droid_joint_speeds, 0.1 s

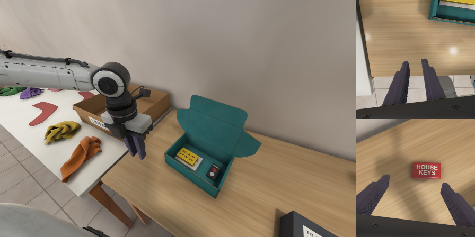R joints 112 72 -120 70 -96 63 -138, 540 -637 121, 33 -25 -91, -66 -75 -3, 103. L joints 134 60 -124 130 109 -81 62, 337 249 162, 0 0 -100, 0 -100 0, 25. Torso joints 308. Base. Camera 151 31 510, 74 28 -61, 36 -93 0

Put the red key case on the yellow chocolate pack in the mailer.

[-0.55, -0.38, 0.19, -1.26, 0.72, -0.37, -1.32, 0.20, 0.00, 0.00, 0.00, 0.00, 0.00, 0.00, 0.00, 0.81, 0.000, 0.000, 0.000, 0.00]
